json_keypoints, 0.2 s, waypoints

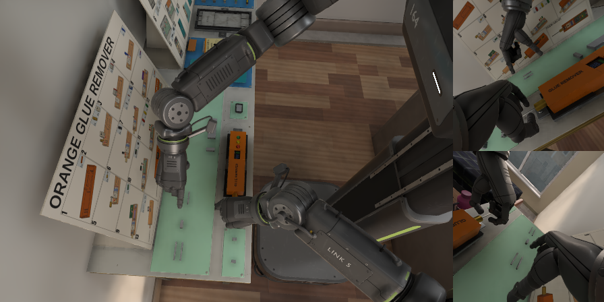R 472 72 42, 0 0 -100, 1 100 0, 59, tips 12 -10 103, 12 87 105, 5 37 62, -8 34 56, -18 33 50. L 347 111 13, 1 -16 -99, -100 -8 0, 6, tips 15 -26 90, 15 -53 91, 5 -37 62, -9 -33 55, -18 -33 50. Base. Camera 369 298 687, 1 -45 -89, -100 -6 2
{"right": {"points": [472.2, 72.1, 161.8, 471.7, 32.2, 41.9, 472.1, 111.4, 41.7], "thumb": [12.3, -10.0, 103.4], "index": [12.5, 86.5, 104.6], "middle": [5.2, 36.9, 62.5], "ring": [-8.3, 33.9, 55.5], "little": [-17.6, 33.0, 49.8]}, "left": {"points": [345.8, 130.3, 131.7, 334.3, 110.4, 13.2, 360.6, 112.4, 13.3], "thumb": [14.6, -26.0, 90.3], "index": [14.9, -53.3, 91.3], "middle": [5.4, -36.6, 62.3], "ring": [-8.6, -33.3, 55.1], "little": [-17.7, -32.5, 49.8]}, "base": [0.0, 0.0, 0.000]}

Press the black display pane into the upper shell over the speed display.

{"right": {"points": [461.4, 27.3, 162.2, 448.1, 4.9, 42.4, 460.4, 54.1, 42.5], "thumb": [12.6, 6.9, 105.1], "index": [12.5, 60.1, 105.7], "middle": [5.2, 36.9, 62.3], "ring": [-8.3, 34.2, 55.1], "little": [-18.3, 33.0, 49.3]}, "left": {"points": [348.5, 137.8, 166.2, 336.6, 117.2, 47.9, 363.1, 118.9, 47.9], "thumb": [14.7, -26.1, 90.3], "index": [14.8, -52.5, 92.2], "middle": [5.4, -36.7, 61.8], "ring": [-8.7, -33.3, 55.3], "little": [-17.4, -32.6, 49.8]}, "base": [-0.2, -0.3, 0.000]}
